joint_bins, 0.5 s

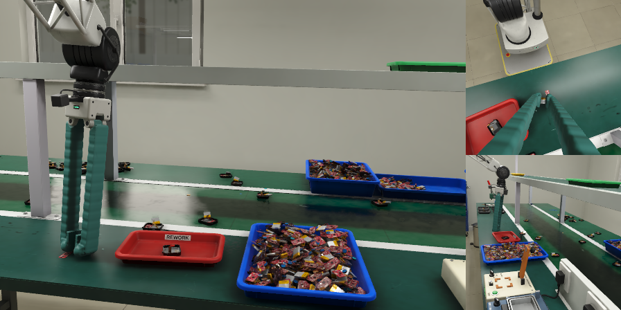R joints -3 6 116 4 64 24, 596 47 777, -11 5 -99, 40 92 1, 16. Torso joints 94. Camera -214 -412 1136, 97 16 -18, 16 -99 3

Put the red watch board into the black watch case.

130 126 122 127 137 136 14 128
